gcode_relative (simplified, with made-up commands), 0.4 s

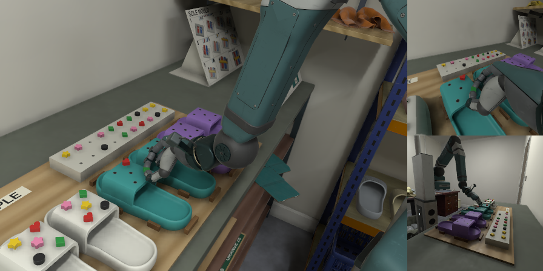R 127 -532 72, 49 -36 -79, -57 -82 2, 3, tips 18 31 106, 20 54 108, 7 45 65. Base. Camera 496 -75 518, -66 -57 -50, -71 68 16

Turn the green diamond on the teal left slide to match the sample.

G91 G1 X0.0 Y0.0 Z0.0 A0.0 B0.0 C0.0 S5.3
M100 (thumb) 0.3 -3.6 0.8
M100 (index) -0.6 6.8 2.8
